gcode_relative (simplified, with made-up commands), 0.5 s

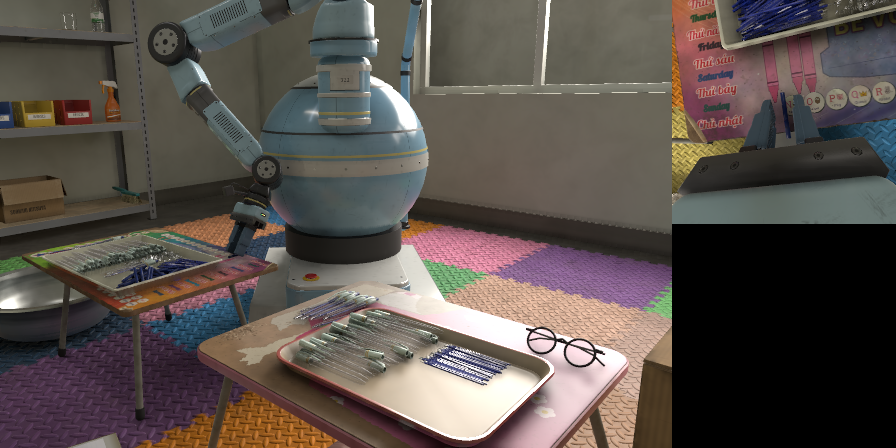R 309 -295 318, 39 -38 -84, -69 -72 0, 26. Camera 1708 -59 723, -97 2 -24, 2 100 -1

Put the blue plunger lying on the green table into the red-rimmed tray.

G91 G1 X0.0 Y0.0 Z0.0 A0.0 B0.0 C0.0 S1.2
